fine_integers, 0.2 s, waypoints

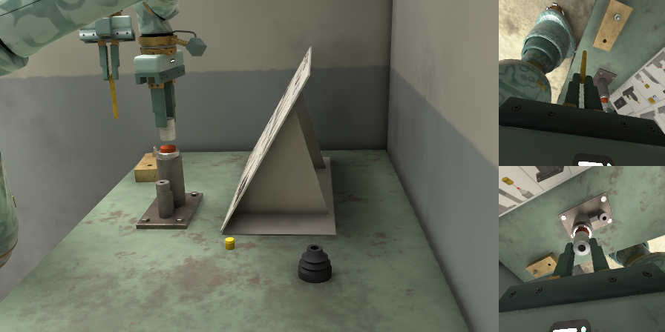R 424 -113 183, 0 0 -100, -80 -61 1, 27. L 421 127 244, -15 -22 -97, 83 -55 0, 9. Base. Camera -6 -985 400, 55 78 -31, 81 -59 -5
42406,-11287,18331,28095,-13923,-35,2714,42074,12658,24404,26419,14215,-3540,904,0,0,0

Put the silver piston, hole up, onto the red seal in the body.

42244,-11285,17348,28094,-13917,-37,1896,42071,12643,24427,26418,14215,-3539,18,-2,11,3
